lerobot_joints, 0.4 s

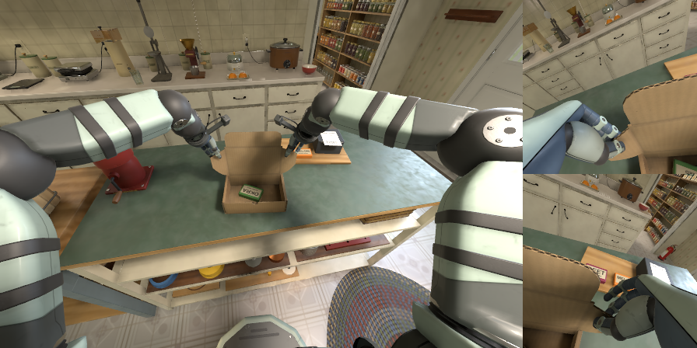R joints 132 24 54 85 55 -11 7, 614 -140 167, 3 38 -92, 89 -44 -16, 15, tips 11 27 105, 18 65 105, 4 44 106, -11 46 103. L joints 129 19 59 80 59 -11 7, 617 102 171, 2 -38 -92, -89 -42 16, 0, tips 11 -30 104, 18 -40 105, 3 -43 106, -11 -44 103. Torso joints 670. Base. Camera 137 -7 545, 70 -6 -71, -8 -100 0
{"right_j1.pos": 131.6, "right_j2.pos": 23.8, "right_j3.pos": 53.5, "right_j4.pos": 84.7, "right_j5.pos": 55.3, "right_j6.pos": -11.1, "right_j7.pos": 7.2, "right_grip.pos": 19, "right_thumb_x.pos": 11.4, "right_thumb_y.pos": 26.8, "right_thumb_z.pos": 104.8, "right_index_x.pos": 17.5, "right_index_y.pos": 65.3, "right_index_z.pos": 105.2, "right_middle_x.pos": 3.8, "right_middle_y.pos": 43.7, "right_middle_z.pos": 105.8, "right_ring_x.pos": -11.3, "right_ring_y.pos": 46.1, "right_ring_z.pos": 103.4, "left_j1.pos": 128.8, "left_j2.pos": 19.2, "left_j3.pos": 58.5, "left_j4.pos": 80.5, "left_j5.pos": 58.6, "left_j6.pos": -10.7, "left_j7.pos": 7.3, "left_grip.pos": 0, "left_thumb_x.pos": 11.0, "left_thumb_y.pos": -29.8, "left_thumb_z.pos": 104.3, "left_index_x.pos": 17.6, "left_index_y.pos": -39.8, "left_index_z.pos": 104.7, "left_middle_x.pos": 3.0, "left_middle_y.pos": -42.5, "left_middle_z.pos": 105.6, "left_ring_x.pos": -10.5, "left_ring_y.pos": -43.5, "left_ring_z.pos": 103.0, "t1.pos": 669.5, "forward.pos": 0.0, "left.pos": 0.0, "turn_left.pos": 0.0}

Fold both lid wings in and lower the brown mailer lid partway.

{"right_j1.pos": 131.3, "right_j2.pos": 19.9, "right_j3.pos": 55.8, "right_j4.pos": 83.9, "right_j5.pos": 63.7, "right_j6.pos": -12.4, "right_j7.pos": 25.1, "right_grip.pos": 12, "right_thumb_x.pos": 12.6, "right_thumb_y.pos": 28.7, "right_thumb_z.pos": 104.4, "right_index_x.pos": 17.5, "right_index_y.pos": 57.2, "right_index_z.pos": 105.2, "right_middle_x.pos": 3.8, "right_middle_y.pos": 43.5, "right_middle_z.pos": 105.7, "right_ring_x.pos": -10.7, "right_ring_y.pos": 42.9, "right_ring_z.pos": 102.3, "left_j1.pos": 128.6, "left_j2.pos": 15.0, "left_j3.pos": 60.7, "left_j4.pos": 79.0, "left_j5.pos": 67.0, "left_j6.pos": -12.0, "left_j7.pos": 24.7, "left_grip.pos": 0, "left_thumb_x.pos": 15.1, "left_thumb_y.pos": -46.9, "left_thumb_z.pos": 98.3, "left_index_x.pos": 16.9, "left_index_y.pos": -34.1, "left_index_z.pos": 102.7, "left_middle_x.pos": 3.9, "left_middle_y.pos": -39.6, "left_middle_z.pos": 103.6, "left_ring_x.pos": -9.5, "left_ring_y.pos": -38.4, "left_ring_z.pos": 99.9, "t1.pos": 669.4, "forward.pos": 0.0, "left.pos": -0.1, "turn_left.pos": 0.0}
